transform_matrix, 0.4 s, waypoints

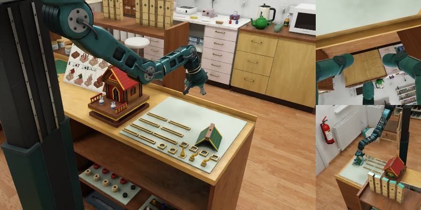R 357 591 1044, 1 70 -72, -62 57 55, 49, tips 0 -33 152, 28 16 153, -28 16 152. Base. Camera 541 -630 1627, -27 83 -50, 95 32 2
matrix: -0.787 -0.616 0.006 0.357 -0.438 0.566 0.699 0.591 -0.434 0.548 -0.715 1.044; gripper: 0.049; thumb: 0.000 -0.033 0.152; index: 0.028 0.016 0.153; middle: -0.028 0.016 0.152
base: 0.000 0.000 0.000

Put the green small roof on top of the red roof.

matrix: -0.472 -0.881 -0.043 0.396 -0.805 0.410 0.429 0.512 -0.360 0.237 -0.902 0.994; gripper: 0.050; index: 0.029 0.016 0.153
